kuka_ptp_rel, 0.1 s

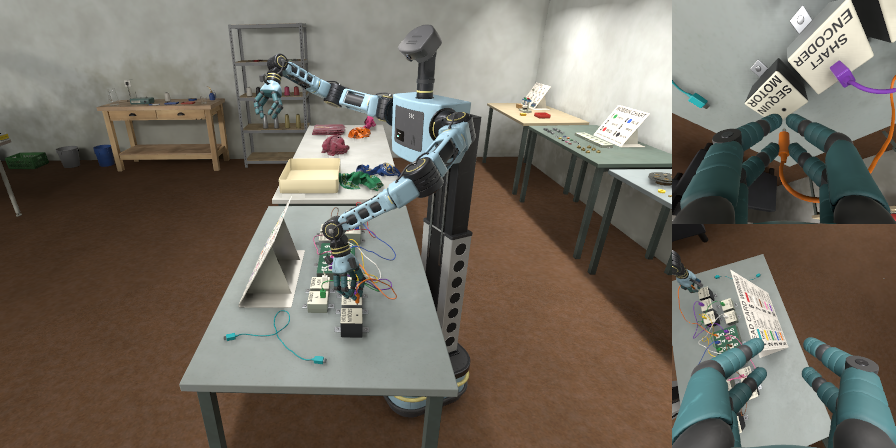R joints 101 63 -70 73 -75 91 -120, 570 -362 593, 40 40 -82, 71 -71 0, 40, tips 19 -28 131, 19 28 131, -19 28 131, -19 -28 131. L joints 71 36 -107 64 74 -75 57, 504 336 133, -12 33 -94, -94 -34 0, 3, tips 19 9 131, 19 -10 131, -19 -12 132, -19 12 132. Torso joints 901. Base. Camera 952 1318 888, -34 -84 -43, -92 38 -2

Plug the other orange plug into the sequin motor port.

R: GRIP(40.1)
L: PTP_REL {A1 -1.17, A2 -1.60, A3 -0.44, A4 -2.83, A5 0.41, A6 1.36, A7 -0.69}
L: GRIP(3.4)
L: SET_ring({ring_x 0.0, ring_y -1.0, ring_z -0.5})
